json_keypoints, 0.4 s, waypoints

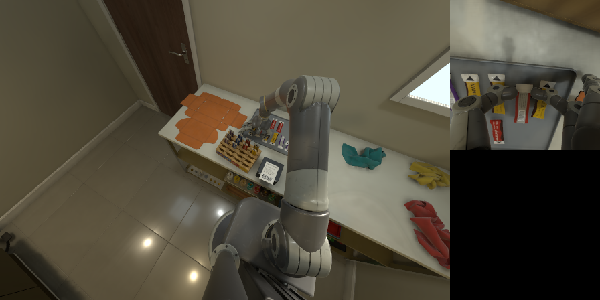R 634 230 825, 0 1 -100, 1 100 1, 23, tips 0 -26 158, 30 113 166, 0 21 160, -30 116 165. Base. Camera 1 185 1658, 45 21 -87, 41 -91 0
{"arm": {"points": [634.1, 229.0, 945.1, 633.8, 208.6, 824.9, 634.4, 251.7, 825.4], "thumb": [0.0, -25.9, 157.8], "index": [30.3, 112.9, 165.9], "middle": [0.0, 20.5, 160.1], "ring": [-30.3, 115.6, 164.5]}, "base": [0.0, 0.0, 0.000]}

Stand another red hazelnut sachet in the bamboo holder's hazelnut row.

{"arm": {"points": [662.1, 205.6, 990.6, 646.8, 218.3, 870.6, 661.0, 254.3, 879.2], "thumb": [0.0, -24.4, 157.6], "index": [30.3, 112.7, 166.1], "middle": [0.0, 19.1, 159.4], "ring": [-30.3, 116.0, 164.1]}, "base": [0.1, 0.0, -0.001]}
